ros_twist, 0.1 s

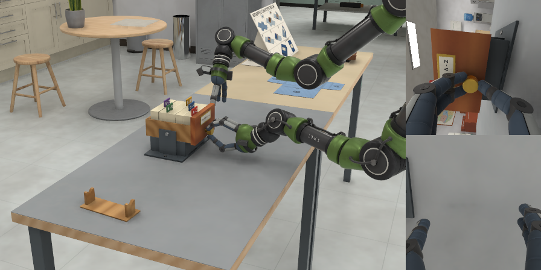R 632 -465 72, 8 -2 -100, -18 -98 0, 126, tips 0 -79 143, 12 78 145, -12 77 145. L 632 -199 71, 94 -34 1, 1 0 -100, 14, tips 0 14 144, 12 -18 146, -12 -17 145. Base. Camera 538 1353 691, 7 -92 -37, -100 -8 0

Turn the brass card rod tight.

right_twist: {linear: {x: 0.000, y: 0.000, z: 0.000}, angular: {x: 0.00, y: 0.00, z: 0.00}}
right_gripper: {position: 0.126}
right_thumb: {thumb_x: 0.000, thumb_y: 0.000, thumb_z: 0.000}
right_index: {index_x: 0.000, index_y: 0.000, index_z: 0.000}
right_middle: {middle_x: 0.000, middle_y: 0.000, middle_z: 0.000}
left_twist: {linear: {x: 0.004, y: 0.002, z: 0.001}, angular: {x: 1.61, y: -0.59, z: 0.00}}
left_gripper: {position: 0.000}
left_thumb: {thumb_x: 0.000, thumb_y: 0.000, thumb_z: 0.000}
left_index: {index_x: 0.000, index_y: 0.000, index_z: 0.000}
left_middle: {middle_x: 0.000, middle_y: 0.000, middle_z: 0.000}
cmd_vel: {linear: {x: 0.000, y: 0.000}, angular: {z: 0.00}}
